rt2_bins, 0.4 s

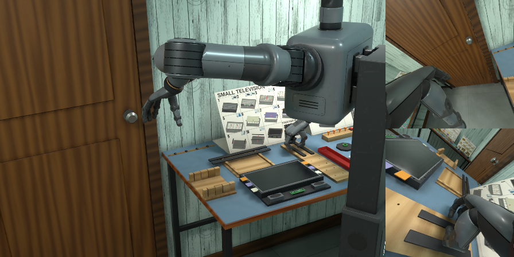R 371 -511 24, -1 0 -100, 66 75 -1, 9, tips 18 28 107, 25 64 109, 6 44 75, -13 40 67. L 530 199 387, 0 1 -100, -100 0 0, 96, tips 17 13 122, 29 -106 123, 6 -107 125, -18 -107 121. Base. Camera -432 1310 968, 56 -73 -39, -81 -59 -5

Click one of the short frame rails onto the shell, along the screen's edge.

0 128 128 122 128 128 128 230 128 128 128 128 128 128 128 128 128 128 128 128 128 128 128 128 128 128 0 128 128 128 128 128 128 128 128 128 128 128 128 128 128 128
